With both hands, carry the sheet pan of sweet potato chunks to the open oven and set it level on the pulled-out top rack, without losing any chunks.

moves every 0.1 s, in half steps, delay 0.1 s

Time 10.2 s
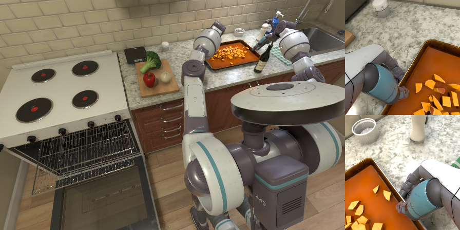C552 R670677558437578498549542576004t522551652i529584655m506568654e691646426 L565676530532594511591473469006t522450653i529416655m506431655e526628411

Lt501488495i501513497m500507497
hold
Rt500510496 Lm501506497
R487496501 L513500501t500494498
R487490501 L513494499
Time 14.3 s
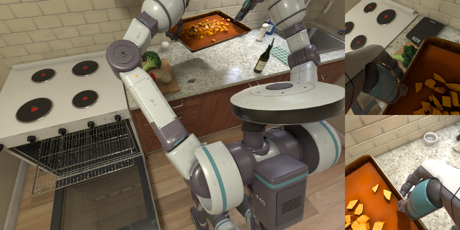C552 R600609526442579480533545583000t523556651i529582655m505570655e673620434 L505609476532594514595469492000t523442650i529416655m505431656e458586375

R386478440t500507497 L405480458500506500500e441502443
R386478436499500502500 L403482458500506500500e443508444
R389480435499502502500 L403482458501508498500e446508443
R390480431498502504500e469478507 L403482458501508498500e448512444
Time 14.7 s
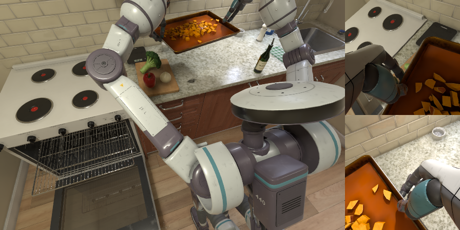C552 R579606516442579482535545582000t523556651i529582655m505570655e667620436 L483606467532594512595469490000t523442650i529416655m505431656e445587363

R391482429500502504500e471472503 L405482458500510500500e452512443
R393482428501504503500 L406486459502510501500e456510445
R392486425501504503500e458474507 L405488458502510501500e458514446
R392486425498504504500e462464502 L404490460501510498500e460516445
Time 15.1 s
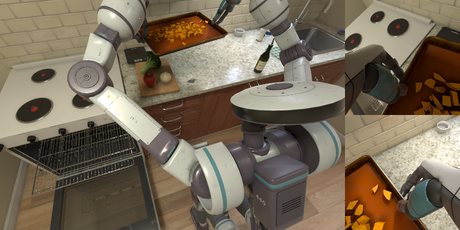C552 R559604503441579485539545581000t523556651i529582655m505570655e661616438 L462604459533594511594469485000t523442650i529416655m505431656e434590351

R394488426498504504500e455466503 L406490459501510498500e463518448
R395490424501504503500e448474506 L408492460502512501500e467516449
R396492422501504503500e450462501 L408492460502512501500e469516448
R397494420501506503500e449458498 L408496460502512501500
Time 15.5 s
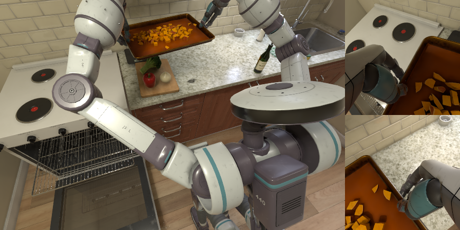C552 R540603490440579488543545579000t523556651i529582655m505570655e653609438 L440604451533594509593469480000t523442650i529416655m505431656e426594339

R397496420498506504500e439466501 L408496460502510501500
R396500422498506504500 L410498461502510501500e475528466
R398502423501506503500 L412502462501512498500e478526465
R398504423501506503500 L412506462501512498500
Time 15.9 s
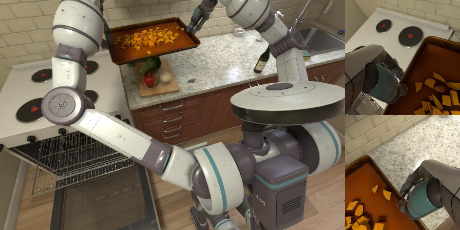C552 R523603477439579491547545576000t523556651i529582655m505570655e642603438 L422604444534594508592469476000t523442650i529416655m505431656e421598330

R398506421501504503500 L412506462502512501500
R398508421500504504500 L415508460502512501500
R398512421500506504500e425462487 L416512461502512501500e486514466
R400516422498506504500e426456480 L417514459502510501500e486514466
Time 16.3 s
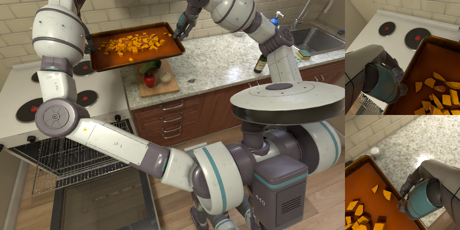C552 R502606462439579495552545573000t523556651i529582655m505570656e627599438 L399608435535594505590468469000t523441650i529416655m505431656e417603323

R401516420501506503500 L420516458502510501500e488514467
R403522421501504503500 L422520457502512501500
R403524421500504504500 L422524457500512500500t500496498
R405530422500504504500 L426528459500510500500
